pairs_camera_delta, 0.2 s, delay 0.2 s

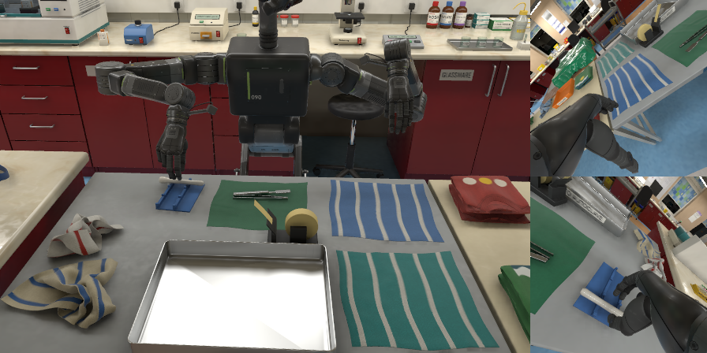R -255 -15 1337, 0 87 50, -17 49 -85, 34, tips 15 22 124, 23 72 126, 7 72 125, -10 41 66, -22 39 60. L 392 -173 1409, 0 86 51, 5 -51 86, 96, tips 15 12 123, 21 -106 124, 4 -106 125, -13 -107 122, -28 -104 102. Base. Camera 1520, 0 -86 -51

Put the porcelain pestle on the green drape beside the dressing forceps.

R: position x=-5 y=+21 z=+13 rotation rx=+0.1 ry=+0.0 rz=+0.0 grip=+1 thumb thumb_x=+0 thumb_y=+0 thumb_z=+0 index index_x=+0 index_y=+0 index_z=+0 middle middle_x=+0 middle_y=+0 middle_z=+0 ring ring_x=+0 ring_y=+0 ring_z=-1 little little_x=+0 little_y=+0 little_z=-1 | L: position x=+0 y=+0 z=+0 rotation rx=+0.0 ry=+0.0 rz=-0.1 | base forward=+0 left=+0 turn_left=+0.0
